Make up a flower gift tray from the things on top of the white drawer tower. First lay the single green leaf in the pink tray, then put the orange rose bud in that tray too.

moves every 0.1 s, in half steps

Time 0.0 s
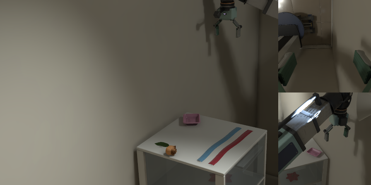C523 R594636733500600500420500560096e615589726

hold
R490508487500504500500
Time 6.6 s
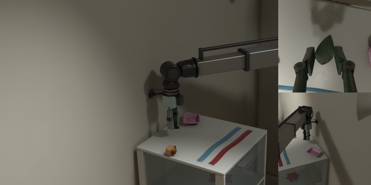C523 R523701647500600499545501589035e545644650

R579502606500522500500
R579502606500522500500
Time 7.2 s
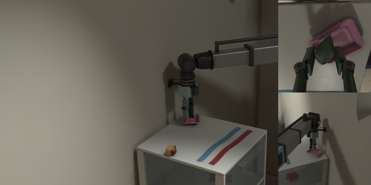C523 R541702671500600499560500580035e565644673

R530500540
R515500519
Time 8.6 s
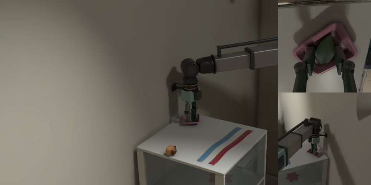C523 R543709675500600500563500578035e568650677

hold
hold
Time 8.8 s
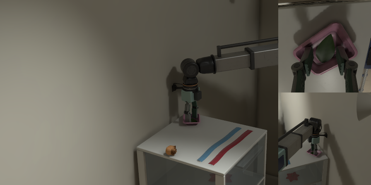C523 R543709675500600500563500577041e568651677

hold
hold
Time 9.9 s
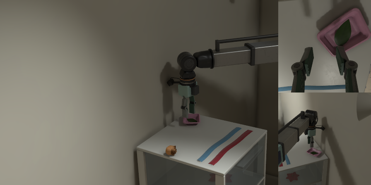C523 R539698662500600500565500576041e563641666

R449504365500506500504
R448504363500506500500
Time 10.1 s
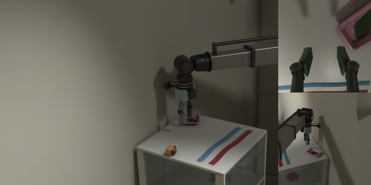C523 R534699651500600500566500575045e559642656

R448504363500506500500
R448504363500506500500
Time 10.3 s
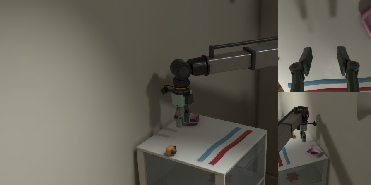C523 R530699640501600501568499574045e554642646

R450504362500506500503
R451504364
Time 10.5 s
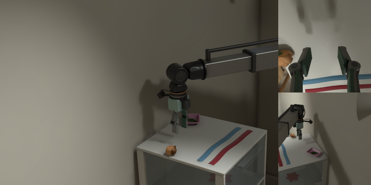C523 R526699628501600501569499573048e550642636

R452504368498504501500
R458504386498504501500
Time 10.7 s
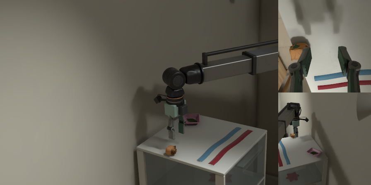C523 R522700617501600501570499572048e545643626

R466502410498504501500
R479502446
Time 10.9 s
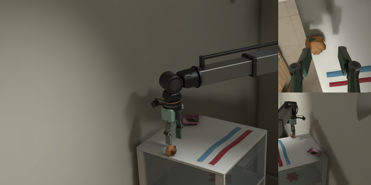C523 R519700609500600501571499571048e542643618

R489500473500502500503
R497500492500500500503
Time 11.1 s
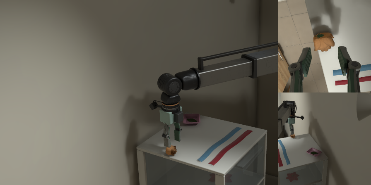C523 R518700606500600501571499570049e541643615

hold
hold
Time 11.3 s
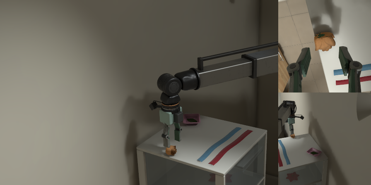C523 R518700605500600501571499571051e541643615

hold
hold
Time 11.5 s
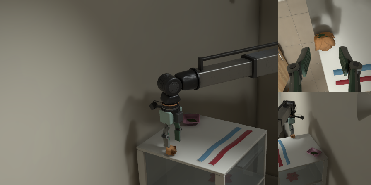C523 R518700605500600501571499571051e541643615

R498524504497502500503
R495546506
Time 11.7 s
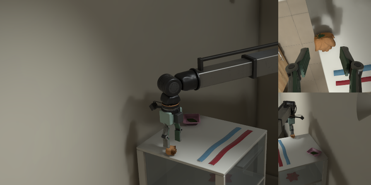C523 R518702606500600500571500570054e541643615

R495558506
R497550502
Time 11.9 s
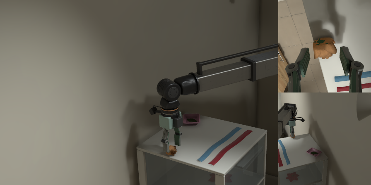C523 R517707606501600499571500570054e540648616

R498532501
R500518500
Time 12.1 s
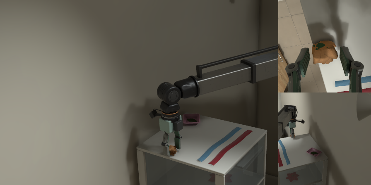C523 R517709606501600499571500570054e540651616

hold
hold
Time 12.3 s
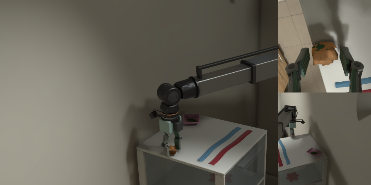C523 R517710606500600499571500570054e540652616

R500500500500500500488
hold
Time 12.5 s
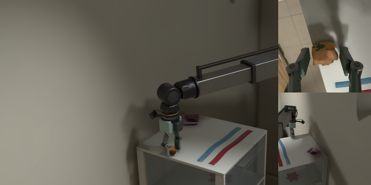C523 R517710606500600499571500570047e540652616

hold
hold
hold
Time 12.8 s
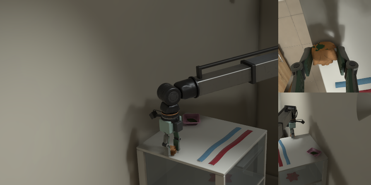C523 R517710606500600499571500570043e540652616

hold
R501478504
R503458508500498500500
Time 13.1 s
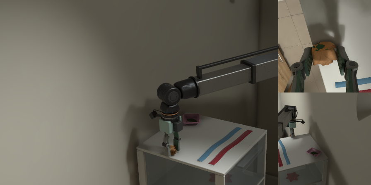C523 R517709606501600499571500570042e540651616

R509444521500496500500
R513448530500494500500
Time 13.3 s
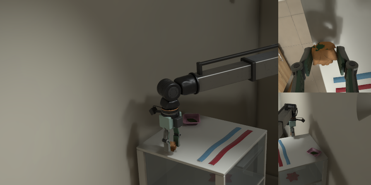C523 R518705607500600499571500571042e540647617

R512466529500494500500
hold
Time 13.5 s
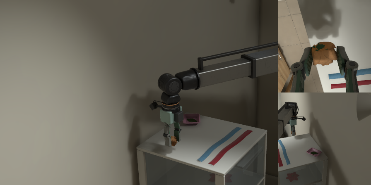C523 R519701610500600499569500572042e542644620

hold
hold
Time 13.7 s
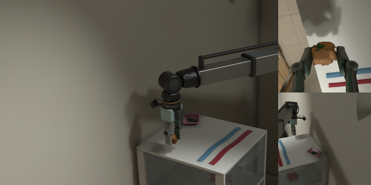C523 R519700611500600499569500573042e542643621

hold
R508500524
